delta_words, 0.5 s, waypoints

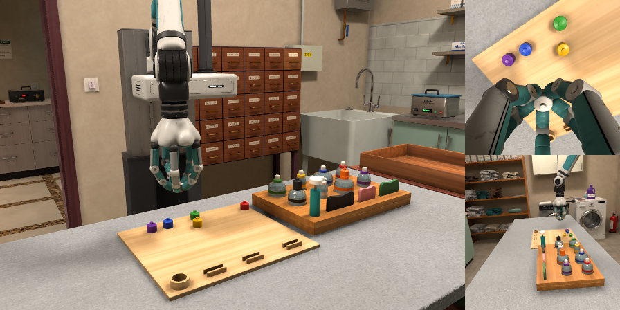R -126 252 807, 0 100 -1, 62 0 -78, 19, tips 0 -15 146, 16 -5 146, 11 15 146, -11 15 147, -16 -5 146. Base. Camera 382, 0 23 97, 100 1 0

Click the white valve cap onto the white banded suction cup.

R right 178 away 82 tipaway 0 close 15t500508496i488504493m493491494r508489493l510503494
